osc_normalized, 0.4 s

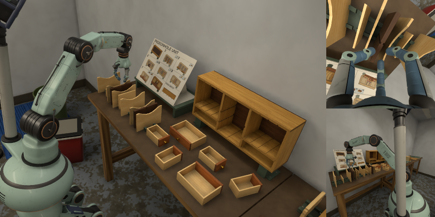R 558 150 172, -3 4 -100, 23 97 4, 28, tips 0 -22 147, 19 11 146, -19 11 147. Base. Camera -344 -969 943, 62 54 -57, 68 -73 6

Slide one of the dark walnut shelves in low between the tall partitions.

[-0.004, 0.037, -0.002, -0.055, -0.025, 0.053, 0.60, 0.000, 0.000, 0.000, 0.000, 0.000, 0.000, 0.000, 0.000, 0.000, 0.000, 0.000, 0.000]
